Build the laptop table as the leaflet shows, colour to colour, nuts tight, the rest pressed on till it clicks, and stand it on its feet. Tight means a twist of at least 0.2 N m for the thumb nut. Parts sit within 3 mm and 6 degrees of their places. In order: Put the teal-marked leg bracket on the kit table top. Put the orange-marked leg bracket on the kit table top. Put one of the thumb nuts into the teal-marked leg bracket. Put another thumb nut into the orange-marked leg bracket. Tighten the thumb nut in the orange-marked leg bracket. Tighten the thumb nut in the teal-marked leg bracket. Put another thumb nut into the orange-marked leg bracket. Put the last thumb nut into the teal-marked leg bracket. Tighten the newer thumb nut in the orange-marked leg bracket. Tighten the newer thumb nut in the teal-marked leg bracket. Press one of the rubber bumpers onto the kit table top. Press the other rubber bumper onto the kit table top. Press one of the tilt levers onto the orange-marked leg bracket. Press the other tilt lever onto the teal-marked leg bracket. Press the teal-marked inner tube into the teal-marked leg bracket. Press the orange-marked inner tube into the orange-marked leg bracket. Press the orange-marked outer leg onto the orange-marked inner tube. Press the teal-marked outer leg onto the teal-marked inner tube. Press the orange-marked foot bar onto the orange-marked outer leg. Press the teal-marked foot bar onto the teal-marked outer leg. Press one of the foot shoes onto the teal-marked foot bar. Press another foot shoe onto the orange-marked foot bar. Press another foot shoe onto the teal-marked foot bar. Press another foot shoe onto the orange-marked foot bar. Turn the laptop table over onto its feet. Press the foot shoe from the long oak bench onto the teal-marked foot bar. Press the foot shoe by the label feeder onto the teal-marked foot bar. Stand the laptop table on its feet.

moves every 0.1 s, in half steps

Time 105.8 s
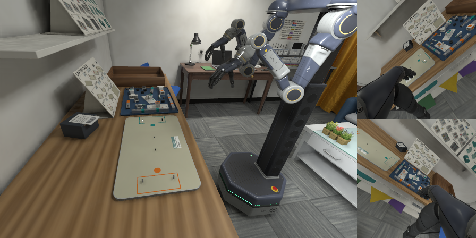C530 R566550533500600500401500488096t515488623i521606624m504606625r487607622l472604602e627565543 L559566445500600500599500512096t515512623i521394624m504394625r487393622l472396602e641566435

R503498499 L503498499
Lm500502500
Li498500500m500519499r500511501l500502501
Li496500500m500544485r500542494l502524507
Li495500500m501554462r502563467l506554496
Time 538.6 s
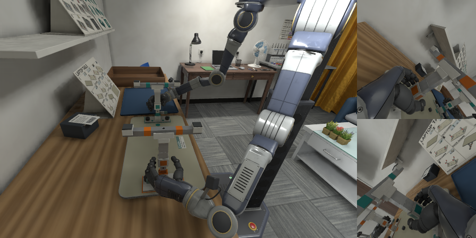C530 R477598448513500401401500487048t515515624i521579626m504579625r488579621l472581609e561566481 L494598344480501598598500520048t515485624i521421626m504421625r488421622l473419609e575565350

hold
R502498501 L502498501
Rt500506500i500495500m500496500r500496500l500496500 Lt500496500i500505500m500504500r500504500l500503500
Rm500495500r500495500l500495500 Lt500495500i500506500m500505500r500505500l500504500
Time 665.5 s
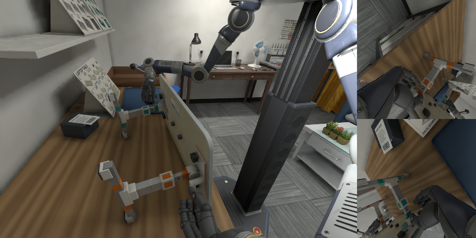C530 R468585442534505406461592491019t516532622i521565624m504568624r487570621l473571609e534558471 L511583302467497594533406509020t515468622i521434624m504432625r487430621l473429609e598547301

R542504519481496556500t501509498i500495499m500496500 L530488508490494559500t501490498i500505499m500503499e552542554
R544506520482494557500t499492502i500504501m500501501 L530486508490494559500t499508502i500496501m500499501e541536555
R544512520482494557500 L530486508490496559500e526536556
R540516518482494554500 L531486506490496559500e516534554
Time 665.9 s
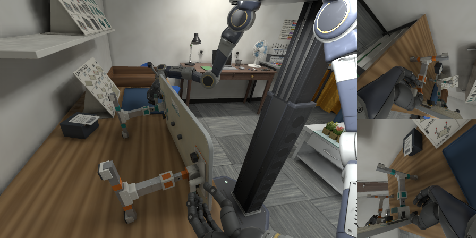C530 R477587446535507407427565477026t515527624i521568625m504568625r487570621l473571609e548564468 L518579303466489593571431517027t515473624i521432625m504431626r487430621l472428609e608556314

R535518515482494554500 L531486506490494559500e508528548
R529522514483494552500 L528488507489494558500
R522524510484496550500 L530488508489496558500
R519524503485496547500 L527488508491496554500
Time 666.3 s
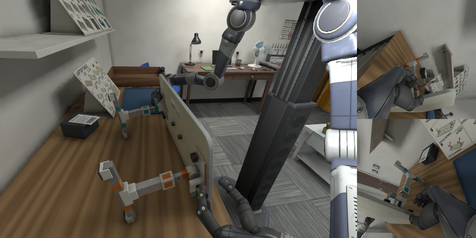C530 R482591448535508407411533469028t515525624i521569625m504569625r487570621l473571609e553566466 L523577304468483593590465525029t515475624i521431625m504431626r487430621l472428609e609561324

R517520486491496534500 L514486524494496540500
R516514470495498518500 L500486537497498521500
R513506477 L497490526498500508500
R507500492499500502500
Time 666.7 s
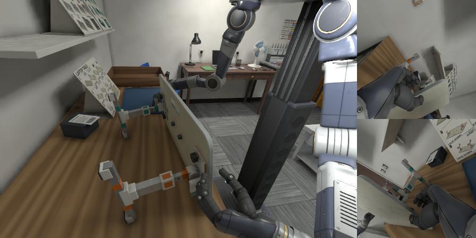C530 R485594444535509407407516466028t515525624i521569625m504569625r487570621l473571609e555567464 L525574309470480593595485527029t515475624i521431625m504431626r487430621l472428609e607564330

hold
hold
L502500501
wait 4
L503500499
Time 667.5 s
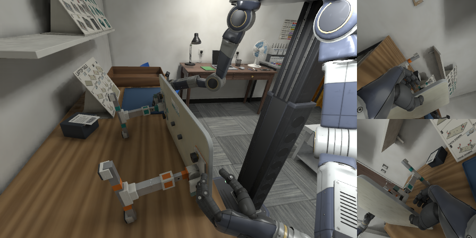C530 R485595444535509407407516466028t515525624i521569625m504569625r487570621l473571609e555567464 L525574309470480593595484527029t515475624i521431625m504431626r487430621l472428609e607564330

hold
hold
hold
R505502487 L497496514
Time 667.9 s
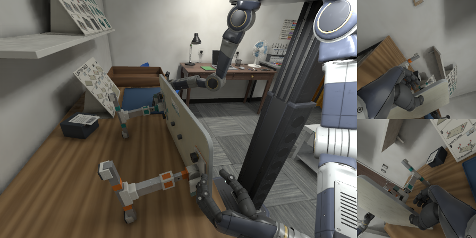C530 R485595444535509407407516466028t515525624i521569625m504569625r487570621l473571609e555567464 L525575309470480593595484527029t515475624i521431625m504431626r487430621l472428609e607564330

R508504473 L492492527
R512504470 L491492529
R512502475 L493494526
R509502480 L495496522
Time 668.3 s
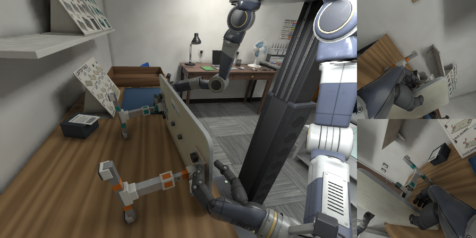C530 R487596438536509407407516466028t515525624i521569625m504569625r487570621l473571609e559568461 L522573315470480593595484527029t515475624i521431625m504431626r487430621l472428609e607566336

R506500485 L496494516501500503500
R504500493
L501498503500500500500
Rt500505500i500496500m500496500r500496500l500496500 Lt500496500i500504500m500505500r500504500l500504500
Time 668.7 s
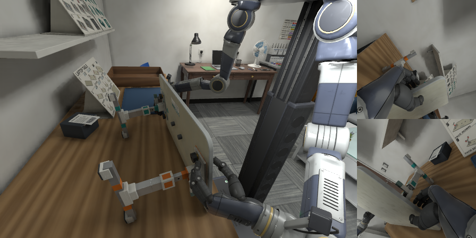C530 R488596436535509407407516466028t515525624i521569625m504569625r487569621l473571609e560568460 L522573317470480593595485527029t515475624i521431625m504431626r487430621l472429609e606566338

Rt500506500m500495500l500495500 Lt500495500m500506500r500505500l500505500
Ri500495500m500495500r500495500l500495500 Li500505500m500506499r500505500l500505500
Rt500504500i500495500m500495500r500495500l500495500 Lt500496500i500505500m500506499r500505500l500506500
Rt500504500i500495500m500495500r500495500l500495500 Lt500497500i500505500m500505500r500505500l500506500
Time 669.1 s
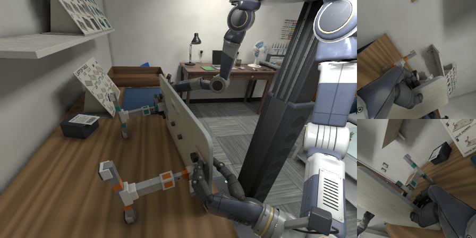C530 R488596436535509407407516466016t515531624i521563625m504563625r487564621l472565609e560568460 L522573317470480593595485527017t515470624i521437625m504438625r487436622l472435609e606566338

Rt500504500i500495500m500495500r500495500l500495500 Lt500497500i500505500m500499500r500505500l500506500
Rt500501500i500499500m500499500r500495500l500494500 Lt500496500i500505500m500499500r500505500l500506500
Rt501508498i500496499m500498499r500495500l500496500 Lt500498499i500502499m500502499r500501500
Rt502520493i499491497m500496498r500497499 Lt501488496i499506498m500506499r501503499l500502499
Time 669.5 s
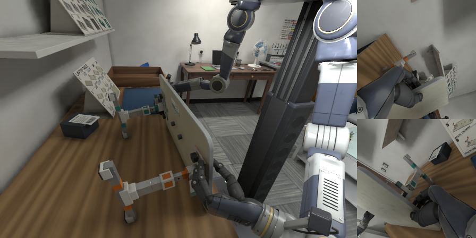C530 R488596436535509407407515466012t515533625i521560626m504561626r487560622l472558609e560568460 L521573317470480593595485527014t515468624i521440626m504439625r487440622l472441610e606566338

Rt504530487i499485494m501492496r501495498 Lt503476491i499512495m500508497r501504498l501503499
Rt504531486i499485494m501492496r501494498 Lt504469486i499516493m501509496r501505498
Rt504531486i499483493m501490496r501494498l500498500 Ll501502499
Rm500490496 Li499516494m501509497l501502499
hold
Ll500502500
R502500501500500500500 Lm500510496
hold
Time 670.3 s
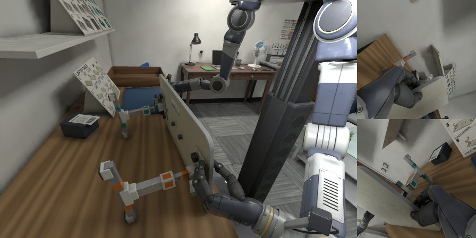C530 R488596436535509407407515466010t515534624i520559625m504560625r487560622l472556609e560568460 L522573317470480593595486527010t515466624i520441625m504441625r488440622l472442609e606566338

Ll501503499
hold
hold
hold
Ll501502500
hold
hold
Ll501503499
hold
hold
hold
Rt503531485
Rt503531486
Rr501494497
hold
hold
Rr500495498
hold
Lt503470487
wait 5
Ll500502499
hold
Lr500504498
Ll501502500
Rm501491496
hold
Rm500491496 Lr500503499l501503499
hold
Lm501510495
